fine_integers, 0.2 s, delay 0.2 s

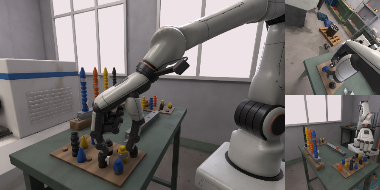R 276 439 906, 0 0 -100, 51 86 0, 23, tips 21 36 176, 21 98 179, 9 61 105, -14 57 93, -31 55 85. Base. Camera -11 609 1108, 73 -65 -20, -66 -75 1
27551,43922,90582,8228,30305,-4,2261,2121,3575,17626,2145,9809,17856,855,6121,10465,-1375,5700,9315,-3053,5546,8457,0,0,0

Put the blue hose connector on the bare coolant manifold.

27578,43866,86321,8121,30408,37,1670,2120,3974,17626,2145,9108,17756,835,6217,10470,-1376,5702,9332,-3031,5547,8460,1,1,-1
